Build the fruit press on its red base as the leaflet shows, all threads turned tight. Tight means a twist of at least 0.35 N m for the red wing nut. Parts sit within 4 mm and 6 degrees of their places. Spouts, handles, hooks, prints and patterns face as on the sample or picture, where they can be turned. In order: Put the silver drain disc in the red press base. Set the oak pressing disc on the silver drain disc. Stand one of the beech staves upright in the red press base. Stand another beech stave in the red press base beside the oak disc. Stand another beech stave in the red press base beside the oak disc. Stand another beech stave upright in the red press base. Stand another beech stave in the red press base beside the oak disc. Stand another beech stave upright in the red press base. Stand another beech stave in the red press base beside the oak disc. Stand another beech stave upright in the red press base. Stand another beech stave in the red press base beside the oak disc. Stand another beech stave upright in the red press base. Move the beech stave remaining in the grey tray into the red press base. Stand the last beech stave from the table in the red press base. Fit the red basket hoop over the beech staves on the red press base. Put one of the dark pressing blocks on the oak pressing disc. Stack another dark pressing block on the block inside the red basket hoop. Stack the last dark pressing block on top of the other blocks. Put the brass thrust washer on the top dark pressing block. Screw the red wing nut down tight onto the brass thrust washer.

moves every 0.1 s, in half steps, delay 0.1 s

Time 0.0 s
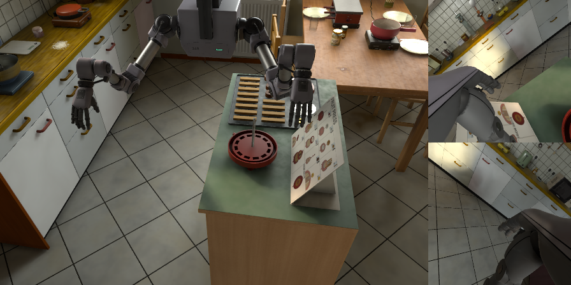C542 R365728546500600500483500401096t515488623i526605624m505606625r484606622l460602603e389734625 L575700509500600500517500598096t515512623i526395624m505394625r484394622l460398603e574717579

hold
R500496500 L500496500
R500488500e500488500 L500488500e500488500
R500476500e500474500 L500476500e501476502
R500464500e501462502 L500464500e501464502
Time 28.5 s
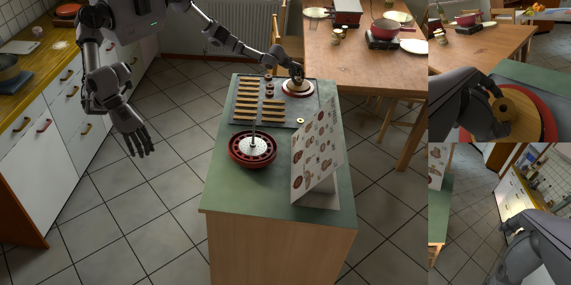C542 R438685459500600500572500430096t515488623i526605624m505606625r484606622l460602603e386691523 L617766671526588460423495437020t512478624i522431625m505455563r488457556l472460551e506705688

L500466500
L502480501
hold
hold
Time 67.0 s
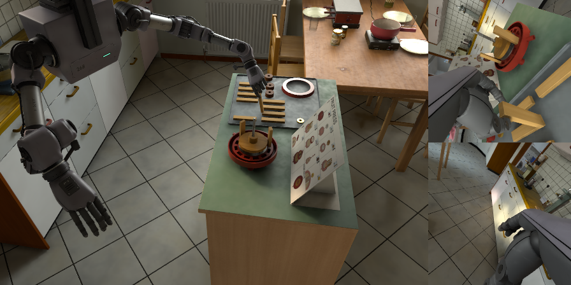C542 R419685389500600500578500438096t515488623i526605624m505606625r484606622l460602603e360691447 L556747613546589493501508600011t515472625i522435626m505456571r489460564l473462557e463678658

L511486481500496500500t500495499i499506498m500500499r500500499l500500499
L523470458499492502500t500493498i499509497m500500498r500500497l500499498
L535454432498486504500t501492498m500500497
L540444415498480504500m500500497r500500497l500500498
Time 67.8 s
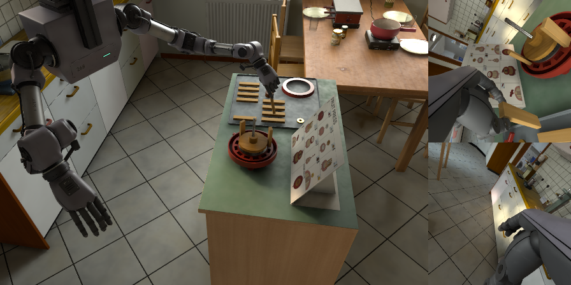C542 R419685389500600500578500438096t515488623i526605624m505606625r484606622l460602603e360691447 L568730587542591501478509597010t514472625i522436625m505456566r488459558l473461554e468691642

L521440395498462504500t503486497i499514496m500499498
L514442391499458502500t503485496i499515495r500499498l500499498
L504448388499454502500t504483495i499516494
L492454386496452503500
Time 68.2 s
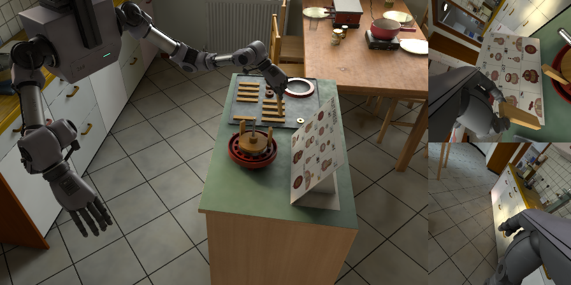C542 R419685389500600500578500438096t515488623i526605624m505606625r484606622l460602603e360691447 L572717565538592511451510586010t513471625i522437626m505455563r488458556l472460551e472699615

L477466385496450503500
L465478389499448502500
L450494391499444502500t503485496i499514495
L442510402499444502500t504484495i499516494
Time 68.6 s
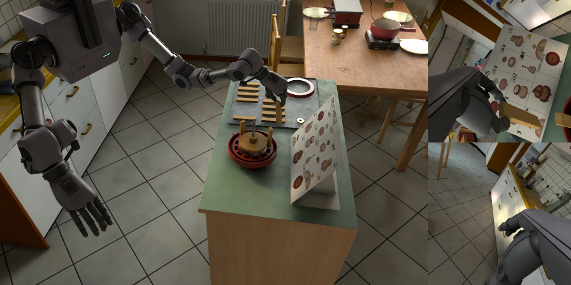C542 R419685389500600500578500438096t515488623i526605624m505606625r484606622l460602603e360691448 L566710541530593521422511562010t514471624i522436626m505455563r488457556l472460551e469701582

L436530413499442502500
L437544424498442499500
L440558442498444499500
L448568458498444499500
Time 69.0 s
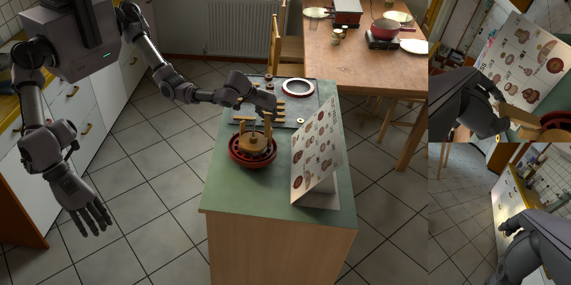C542 R419685389500600500578500438096t515488623i526605624m505606625r484606622l460602603e360691447 L552717524518594529404511524010t514471624i522437625m505455563r488457556l472460551e457699559

L461578472498444499500
L474578486498448499500
L485568499498456499500
L493546505498468499500
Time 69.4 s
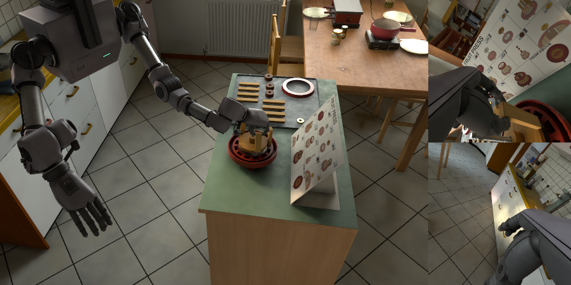C542 R419685389500600500578500438096t515488623i526605624m505606625r484606622l460602603e360691447 L544732519507594533402512485010t514471624i522437625m505455563r488457556l472460551e453695550

L496532507499482502500
hold
L500508504
hold
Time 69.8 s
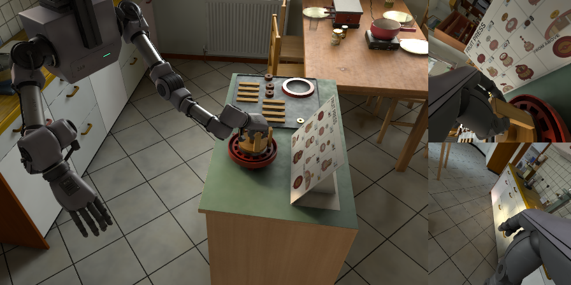C542 R419685389500600500578500438096t515488623i526605624m505606625r484606622l460602603e360691447 L544736519503594533404512474010t514471624i522436625m505455563r488457556l472460551e455691548

L497508505499500502500
L498508508490498501500
L498510512480496503500
L499516515475496504500
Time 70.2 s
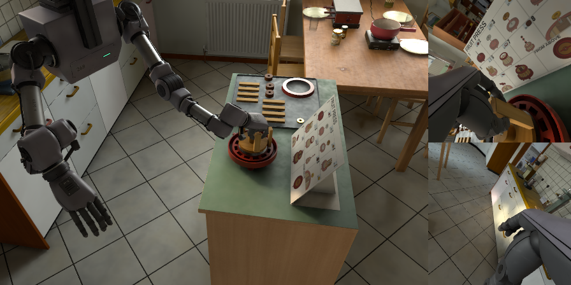C542 R419685389500600500578500438096t515488623i526605624m505606625r484606622l460602603e360691447 L544736520503596529404511473010t513471624i522436625m505455563r488457556l472460551e455693549

L497524514477494505500
L494536511485496503500
L496538507
L498528504
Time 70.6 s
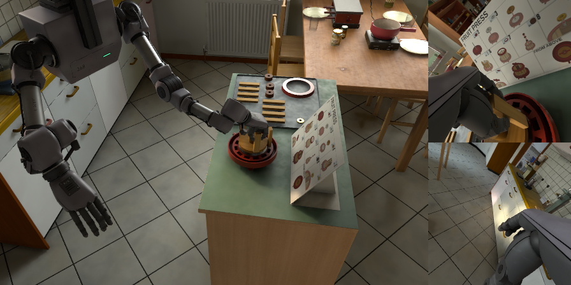C542 R419685389500600500578500438096t515488623i526605624m505606625r484606622l460602603e360691447 L544740521500599516405506468010t514471624i522436625m505455563r488457556l472460551e454697553

L498516504499500502500
hold
hold
L497510505495502502500
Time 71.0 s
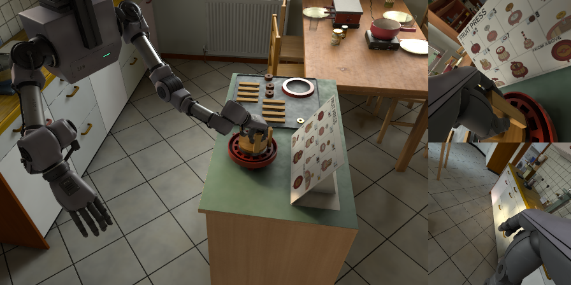C542 R419685389500600500578500438096t515488623i526605624m505606625r484606622l460602603e360691447 L544742521500599515405505468010t514471624i522436625m505455563r488457556l472460551e454697554

L496510507486502501500
L495512509481502501500
L496516507484502500500
L498500499502500501500
